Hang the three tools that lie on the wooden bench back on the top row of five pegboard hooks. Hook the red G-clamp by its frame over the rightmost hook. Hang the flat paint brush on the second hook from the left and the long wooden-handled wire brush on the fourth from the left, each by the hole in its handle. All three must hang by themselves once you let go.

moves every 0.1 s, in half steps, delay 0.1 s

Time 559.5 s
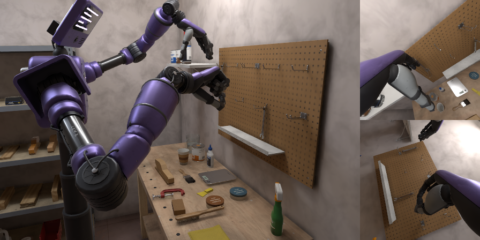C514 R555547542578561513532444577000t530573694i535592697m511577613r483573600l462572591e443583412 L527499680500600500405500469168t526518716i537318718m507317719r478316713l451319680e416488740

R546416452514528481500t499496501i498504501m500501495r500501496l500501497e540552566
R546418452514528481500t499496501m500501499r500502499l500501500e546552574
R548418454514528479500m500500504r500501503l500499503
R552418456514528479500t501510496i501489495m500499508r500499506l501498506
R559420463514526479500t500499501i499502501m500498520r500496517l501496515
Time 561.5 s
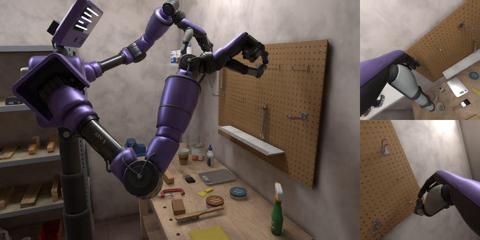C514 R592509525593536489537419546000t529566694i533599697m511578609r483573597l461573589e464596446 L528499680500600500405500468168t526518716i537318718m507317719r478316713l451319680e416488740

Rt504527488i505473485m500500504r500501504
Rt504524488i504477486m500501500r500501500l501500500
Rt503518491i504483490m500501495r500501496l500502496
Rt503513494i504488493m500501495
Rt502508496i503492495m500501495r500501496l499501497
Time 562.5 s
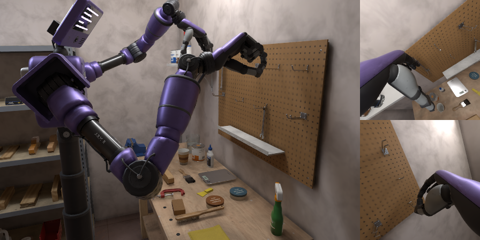C514 R589509526593536490537420547000t529568692i534597694m511579607r483575595l459575586e464596444 L528500680500600500405500468168t526518716i537318718m507317719r478316713l451319680e416488740

R422516519491488511500t500478503i496522504m500498521r500495518l502495513
R421542525488484517500t500487502i497513502m500499516r500497512
R429562530486480521500t500496501i498503500m500500509l501499505
R439576533484476523500t500501500r500500504l501500503
R445582533484476525500t500502500i499498500l501500503
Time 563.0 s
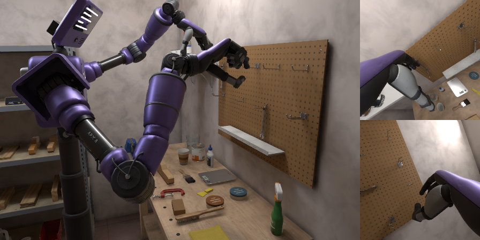C514 R570522534588547499538431562022t529548696i530617698m511576630r483570611l462570600e457591430 L528499680500600500405500469168t526518716i537318718m507317719r478316713l451319680e416488740

R447582535484476525500t501502500i500498500r499500504
R448582538484476525500i500498500r499500502l501499502
R450584538486478523500t500502500
R450586538486478523500l501499501
R450586538486476523500l501499501
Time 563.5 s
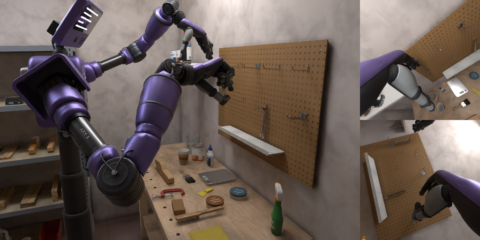C514 R556547546577563507535449579019t529550696i530615698m511576630r483570615l462569604e451585420 L527499680500600500405500468168t526518716i537318718m507317719r478316713l451319680e416488740

R450584540486476521500
R450584540486478521500
R450584542486478521500
R450582544488478519500
R448582544488478519500
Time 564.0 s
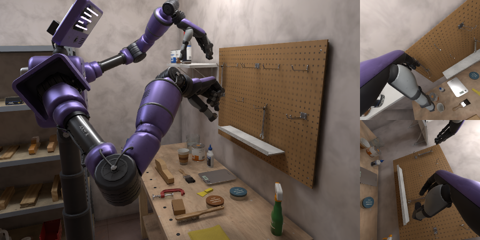C514 R542571558564576511525466591018t529551696i530615698m511576630r483570615l463568604e452583419 L528499680500600500405500468168t526518716i537318718m507317719r478316713l451319680e416488740

R448584544488480519500
R448582546488480517500
R448582548488480517500
R446580547490480517500e523538552
R446580545490482517500
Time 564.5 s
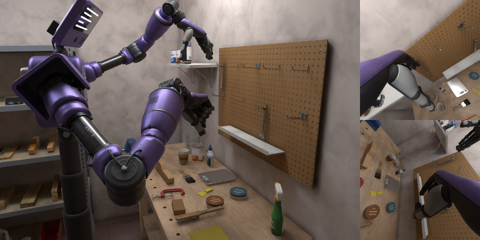C514 R528595570550586511512481597018t529551696i530615698m511576630r483570615l463568604e455588426 L528499680500600500405500468168t526518716i537318718m507317719r478316713l451319680e416488740

R444580547491482515500
R444580547491482513500
R444580547491482513500
R446580547491484513500
R446580547491484513500
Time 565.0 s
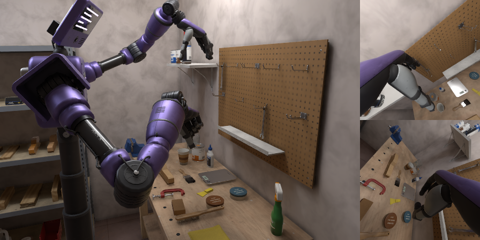C514 R513618583537593508498492600018t529551696i530615698m511576630r483570615l463568604e459596437 L528499680500600500405500468168t526518716i537318718m507317719r478316713l451319680e416488740

R446582545491484513500
R446582545493486511500
R446582545495486510500
R446584543495486510500
R448584544493486509500
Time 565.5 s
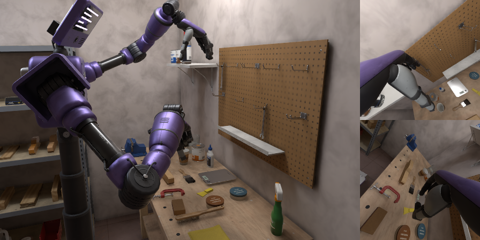C514 R498641596526597504484500599018t529551696i530614698m511576630r483570615l463568604e460605450 L528499680500600500405500468168t526518716i537318718m507317719r478316713l451319680e416488740

R450586544495488510500
R452588542495488510500e489542555
R452592538495488508500
R457594534497490506500
R461596531497492506500
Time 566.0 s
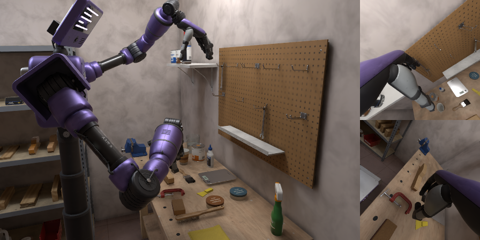C514 R485667607517598499473506596018t529551696i530614698m511576630r483570615l463568604e457615463 L528499680500600500405500468168t526518716i537318718m507317719r478316713l451319680e416488740

R470594525500494504500
R478586518502496502500
R483576509502496502500
R492560503
R496538500
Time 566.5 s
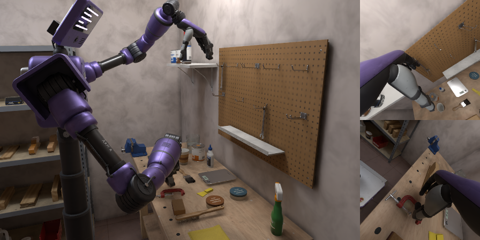C514 R480689612514599497468507594018t529551696i530614698m511576630r483570615l463568604e452622469 L528499680500600500405500468168t526518716i537318718m507317719r478316713l451319680e416488740

R498516498
hold
hold
R498498500500500500500
R498498500
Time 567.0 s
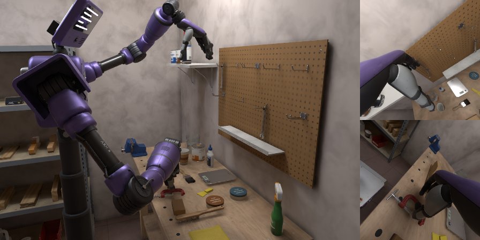C514 R480692612514599498468506595018t529551696i530614698m511576630r483570615l463568604e451623468 L527499680500600500405500468168t526518716i537318718m507317719r478316713l451319680e416488740

hold
R498500500
R498504498
R498506498
R498508500
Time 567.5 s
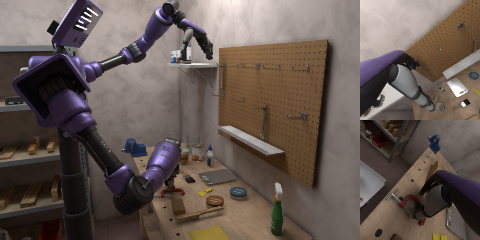C514 R480693612514599498468506594018t529551696i530614698m511576630r483570615l463568604e451623468 L528499680500600500405500468168t526518716i537318718m507317719r478316713l451319680e416488740

R498510500
R498510500
R498510498
R496508498
R496508500
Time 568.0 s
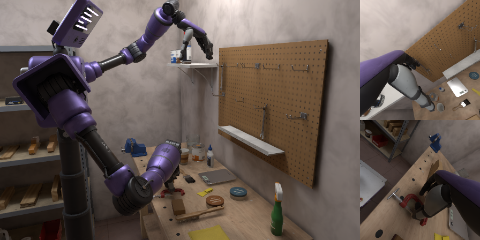C514 R480696612514599498468507594018t529551696i530614698m511576630r483570615l463568604e450623468 L528499680500600500405500468168t526518716i537318718m507317719r478316713l451319680e416488740

R498510500
R498510500
R496510500
R496510500
R498510498t501501500
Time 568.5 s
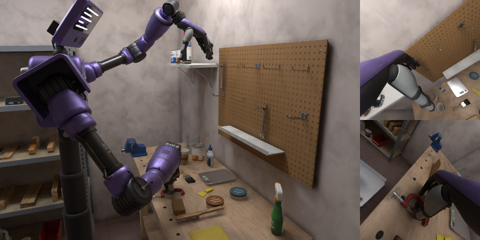C514 R480698612514599498468507595018t529551695i530614698m511576630r483570615l463568604e449624469 L528499680500600500405500468168t526518716i537318718m507317719r478316713l451319680e416488740

R498496498 L496500500
hold
hold
hold
hold
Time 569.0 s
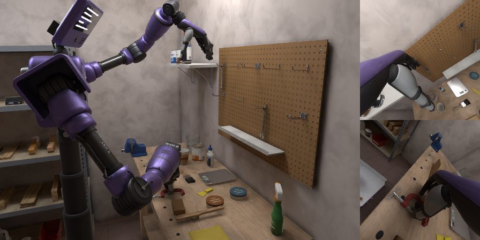C514 R480698612514599498468507594017t530552696i530614698m511576630r483570615l463568604e449624468 L528500680500600500405500468168t526518716i537318718m507317719r478316713l451319680e416488740

hold
R498502498t500504500i500496500
R498504498
R498504498
R498504500t499502500i500496500
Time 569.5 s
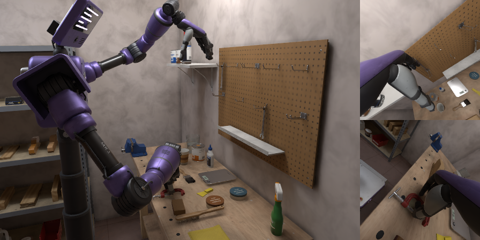C514 R480698612514599498468507595013t530555696i530611698m511576630r483570615l463568604e449624468 L527500680500600500405500468168t526518716i537318718m507317719r478316713l451319680e416488740

R498506500
R498508500t499502500i500496500
R498508498t499503500i500496500
Ri501496500
R500508498t500503500i501496500
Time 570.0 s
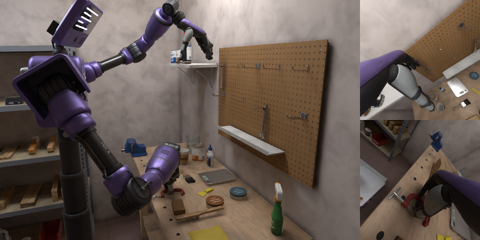C514 R480699612515599497469507595008t530557696i530606699m511576630r483570615l463568604e449624469 L527500680500600500405500468168t526518716i537318718m507317719r478316713l451319680e416488740

Rt500503500i501496500
Rt499503500i500500499
Rt499504500
hold
Rt500504499
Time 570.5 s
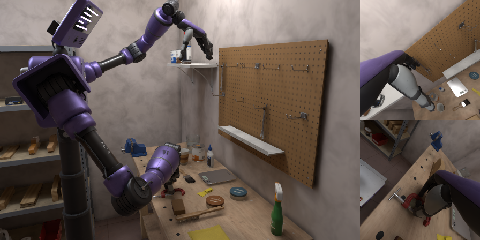C514 R480699612515599497468507595005t529560696i531606698m511576630r483570615l463568604e449624469 L527500680500600500405500468168t526518716i537318718m507317719r478316713l451319680e416488740

Rt500504499
hold
Rt500503500
hold
Rt500497500
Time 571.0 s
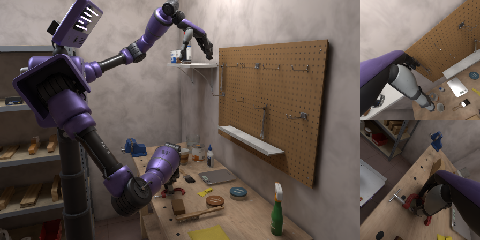C514 R480699612514599498468507595001t530564696i531606698m511576630r483570615l463568604e449624469 L527500680500600500405500468168t526518716i537318718m507317719r478316713l451319680e416488740

Rt501508496i502489496m500500497r500501498l500501498
Rt502520491i503479490m500499494r500500495l501501495
Rt504529486i505472484r500500495
Ri505473485m500500494r500500495l501501496
Rt504530486i505472485m500500494r500501495l501501496
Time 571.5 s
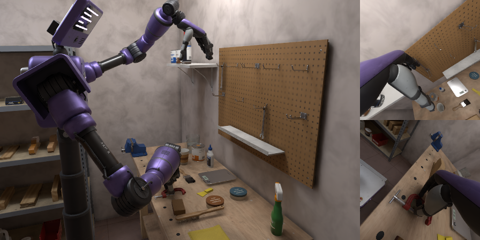C514 R480700612514599497468507595000t529564695i531603697m512576623r483570610l463569599e449625469 L527500680500600500405500468168t526518716i537318718m507317719r478316713l451319680e416488740

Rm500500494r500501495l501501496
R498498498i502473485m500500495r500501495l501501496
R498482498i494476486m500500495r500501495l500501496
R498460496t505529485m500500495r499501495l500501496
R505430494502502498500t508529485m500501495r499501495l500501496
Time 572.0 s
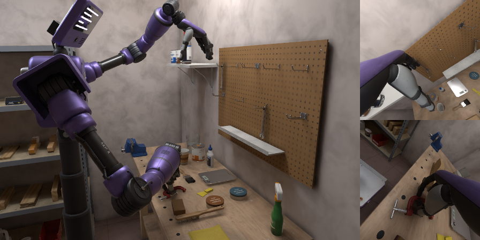C514 R480696611514599498468506595000t526565696i539601697m512576614r483571602l463572592e450624467 L528500680500600500405500468168t526518716i537318718m507317719r478316713l451319680e416488740

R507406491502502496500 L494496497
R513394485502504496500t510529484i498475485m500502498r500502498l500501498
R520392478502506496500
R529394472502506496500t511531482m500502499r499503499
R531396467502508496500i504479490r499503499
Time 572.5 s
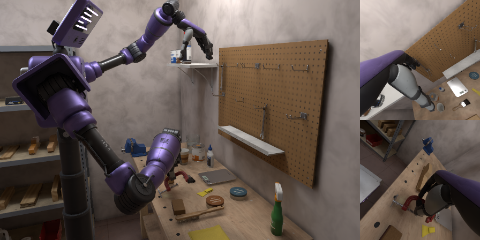C514 R485670606519598502473503596000t529564697i532598694m512578610r483573599l462573589e455616460 L528500680500600500405500468168t526518716i537318718m507317719r478316713l451319680e416488740

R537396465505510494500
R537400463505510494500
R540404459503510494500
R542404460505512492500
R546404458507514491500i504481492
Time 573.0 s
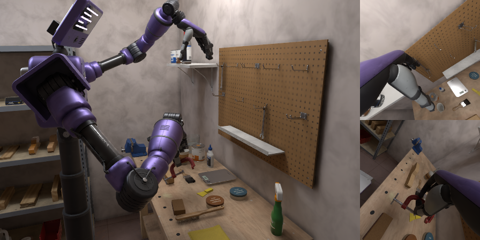C514 R496644596525597506483498598000t529564697i532598694m512579610r482575598l461573589e458606448 L528500680500600500405500469168t526518716i537318718m507317719r478316713l451319680e416488740

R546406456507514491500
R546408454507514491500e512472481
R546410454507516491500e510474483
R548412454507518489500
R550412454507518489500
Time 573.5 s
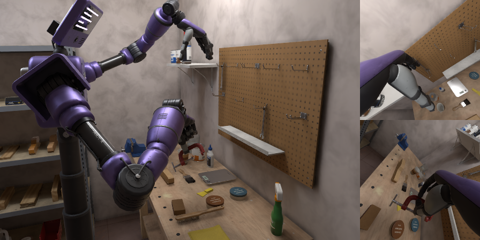C514 R510620584534593511497489599000t530564697i535598694m512579610r482575598l461573589e457597436 L528500680500600500405500469168t526518716i537318718m507317719r478316713l451319680e416488740

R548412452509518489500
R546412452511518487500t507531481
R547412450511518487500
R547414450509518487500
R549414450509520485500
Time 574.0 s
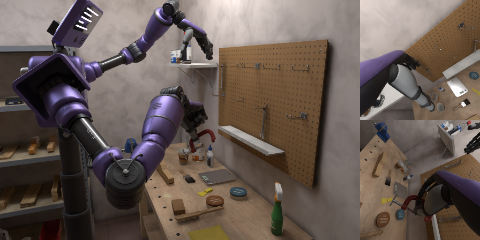C514 R525597572545588515511478597000t530564697i535598694m512579610r482575598l461573589e453588424 L527500680500600500405500469168t526518716i537318718m507317719r478316713l451319680e416488740

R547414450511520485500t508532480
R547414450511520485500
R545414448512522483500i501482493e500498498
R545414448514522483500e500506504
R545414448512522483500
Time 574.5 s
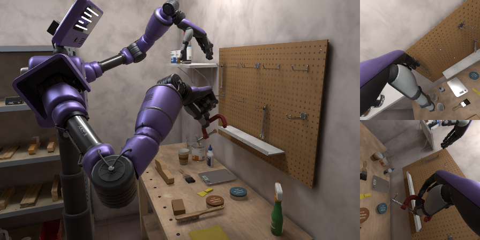C514 R539574558559579517525462589000t531564697i535598694m512579610r482575598l461573589e448583415 L528500680500600500405500469168t526518716i537318718m507317719r478316713l451319680e416488740

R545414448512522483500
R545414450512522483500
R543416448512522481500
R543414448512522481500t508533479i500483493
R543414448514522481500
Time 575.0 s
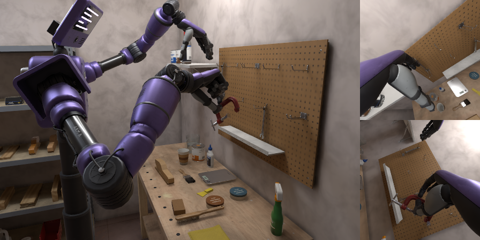C514 R552551545572568514535447578000t531564697i534598694m512579610r482575598l461573589e445582413 L528500680500600500405500468168t526518716i537318718m507317719r478316713l451319680e416488740

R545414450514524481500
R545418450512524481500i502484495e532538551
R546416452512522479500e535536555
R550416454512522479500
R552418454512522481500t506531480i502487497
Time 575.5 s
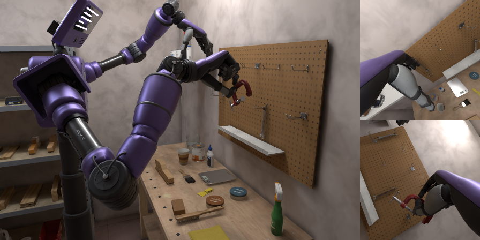C514 R565530533583556508539433564000t532564698i532598694m512579610r482575598l461573589e448586418 L528500680500600500405500468168t526518716i537318718m507317719r478316713l451319680e416488740

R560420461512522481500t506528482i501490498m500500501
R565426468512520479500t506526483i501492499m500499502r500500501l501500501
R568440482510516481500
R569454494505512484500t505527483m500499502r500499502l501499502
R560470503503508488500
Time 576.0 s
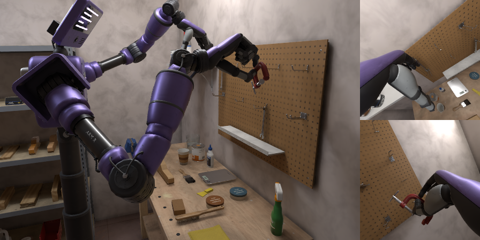C514 R586511524590544498539422549000t535564697i531600696m512578612r482575600l462573590e461590434 L528500680500600500405500468168t526518716i537318718m507317719r478316713l451319680e416488740

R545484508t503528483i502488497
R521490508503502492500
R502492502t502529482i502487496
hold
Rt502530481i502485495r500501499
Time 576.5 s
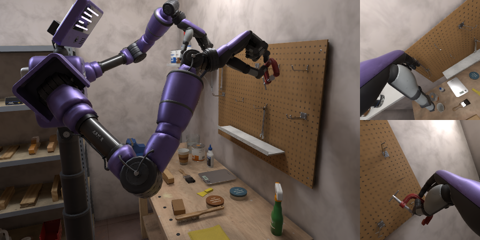C514 R593509525591541497537420547000t534564697i531600696m512578613r482574601l462572591e464592440 L528500680500600500405500468168t526518716i537318718m507317719r478316713l451319680e416488740

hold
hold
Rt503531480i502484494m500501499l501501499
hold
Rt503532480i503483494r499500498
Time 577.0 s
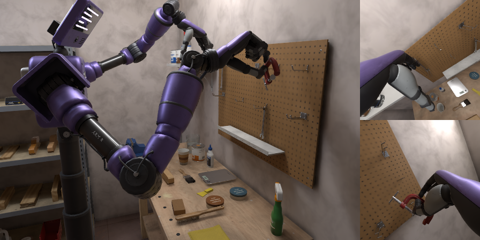C514 R593509525591540497537420547000t534564697i531600696m512579612r483575600l462573590e464592440 L528500680500600500405500468168t526518716i537318718m507317719r478316713l451319680e416488740

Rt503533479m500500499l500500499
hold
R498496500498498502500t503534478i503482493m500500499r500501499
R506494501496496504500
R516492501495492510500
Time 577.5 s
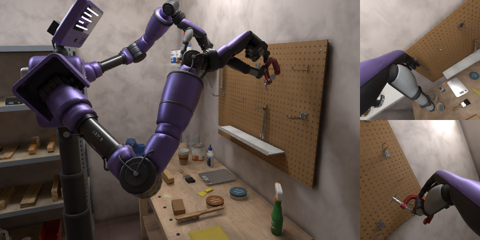C514 R594509525591541497537421549000t533564697i531600696m512579611r482575598l461573589e464590439 L528500680500600500405500468168t526518716i537318718m507317719r478316713l451319680e416488740

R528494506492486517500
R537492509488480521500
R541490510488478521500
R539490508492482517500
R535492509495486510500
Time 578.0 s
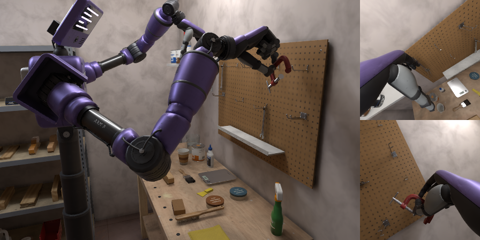C514 R604510528582557503543434562000t533565697i531600696m512579611r482575598l461573589e471573434 L528500680500600500405500468168t526518716i537318718m507317719r478316713l451319680e416488740

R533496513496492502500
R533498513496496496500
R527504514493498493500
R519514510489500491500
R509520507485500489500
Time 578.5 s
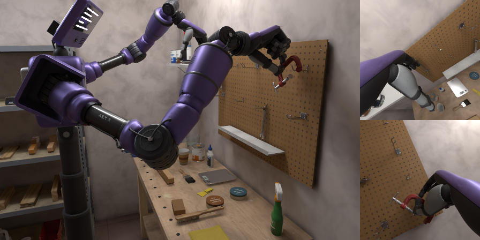C514 R614513532581559502541441570000t533565697i531600696m512579611r482575598l461573589e477566439 L528500680500600500405500468168t526518716i537318718m507317719r478316713l451319680e416488740

R502528504479500490500
R498530502477500490500
R498530502475500490500
R498530500475498492500
R500528498473498492500
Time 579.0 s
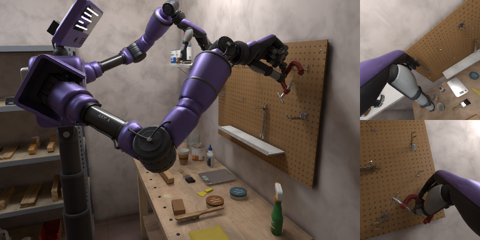C514 R616521532586550489537455581000t533565697i531600696m512579611r482575598l461573589e475566437 L528500680500600500405500468168t526518716i537318718m507317719r478316713l451319680e416488740

R503526494471498491500
R503526492469500491500t502533477i503482494m500500499r500501499
R501522490469500491500
R501520490471498491500
R499516490475498492500
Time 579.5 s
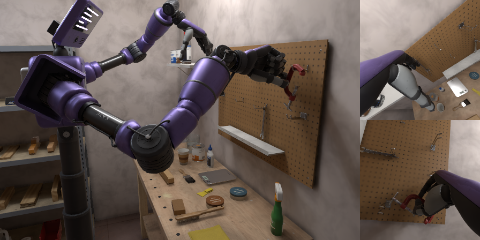C514 R618528530590537476533477591000t533565696i531600696m512579610r483576598l461573589e474565434 L528500680500600500405500468168t526518716i537318718m507317719r478316713l451319680e416488740

R499512492480498496500
R496508496488500499500
hold
R496500500
hold
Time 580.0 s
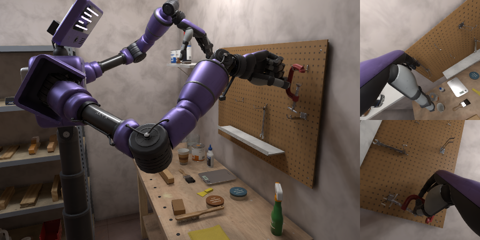C514 R619530529591531473533485593000t531565696i531601696m512579610r483576598l461573589e473564433 L528500680500600500405500468168t526518716i537318718m507317719r478316713l451319680e416488740

hold
Rt502521488i502489497
Rt500504498i500497499
Rt500499500i500501500l500500501
Rt501498500i500502500l500500501
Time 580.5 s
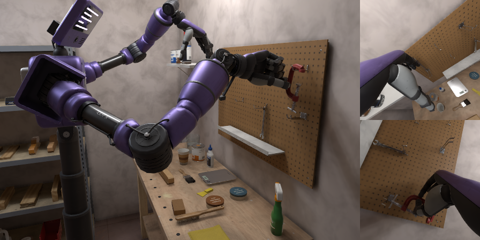C514 R619530529591532473533485593001t530563696i531601697m512579610r483576598l461573589e473564433 L528500680500600500405500468168t526518716i537318718m507317719r478316713l451319680e416488740

R496498498t501497500i500504500l501500500
Rt500492499i499506500m500499503r500499502l501499502
Rt499487499i498512500m500499510r500500506
Rt499490500i499508501m500497513r500498508l502496506
Rt499495500m499498513r500494508l502496506
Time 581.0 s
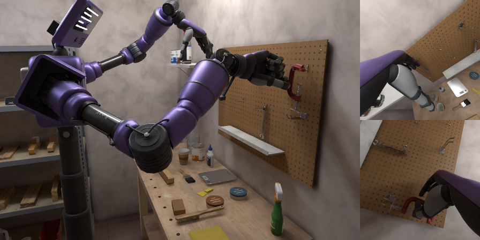C514 R619530528591532473533485593018t530551696i530613697m512577619r483575604l462571593e473564433 L528500680500600500405500468168t526518716i537318718m507317719r478316713l451319680e416488740

Rt499500500m499499509r500496509l502496506
Rm499501506r500498508l501498505
Rl501500503
R496496500m500501502r500500504l501500503
R492496501l501501503
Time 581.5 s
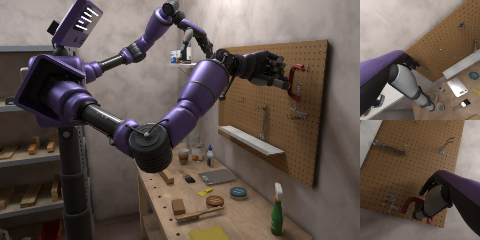C514 R619530529591532473533485593018t529551696i530613698m511576629r483570614l463567601e474564433 L528500680500600500405500468168t526518716i537318718m507317719r478316713l451319680e416488740

R486494501
R480492502500500498500m500500501l500501502
R472488504
R461488507
R451486506
